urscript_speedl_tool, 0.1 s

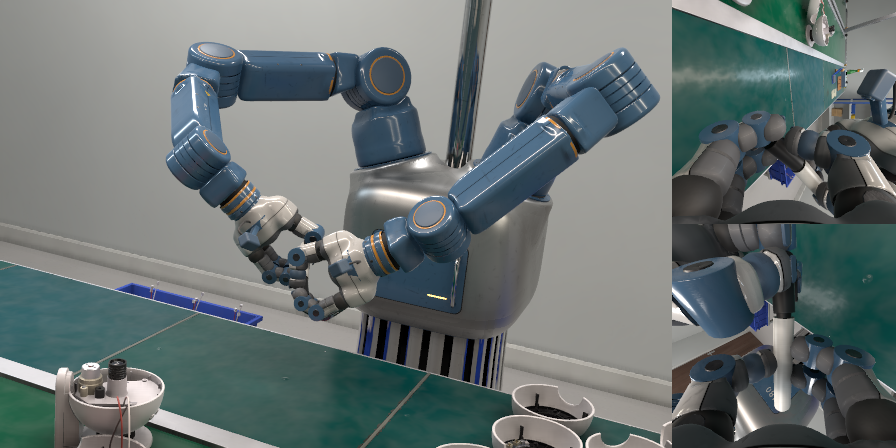R -21 347 1161, 74 67 5, -66 71 25, 10, tips 0 -17 107, 15 14 110, -15 16 109. L -20 366 1087, -84 52 16, -47 -84 28, 1, tips 0 12 105, 16 -8 104, -18 -17 109. Camera 1281, 2 24 97, 100 -9 0

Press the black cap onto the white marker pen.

speedl(in_tool([0.006, -0.019, -0.017, -0.09, -0.41, 0.47]), a=5) # right
rq_move(255) # right
set_thumb([0.000, 0.000, 0.000]) # right
set_index([0.000, 0.000, 0.000]) # right
set_middle([0.000, 0.000, 0.000]) # right
speedl(in_tool([-0.003, -0.016, 0.011, -0.21, -0.28, -0.46]), a=5) # left
rq_move(255) # left
set_thumb([0.000, 0.000, 0.000]) # left
set_index([0.000, 0.000, 0.000]) # left
set_middle([0.006, 0.009, -0.004]) # left
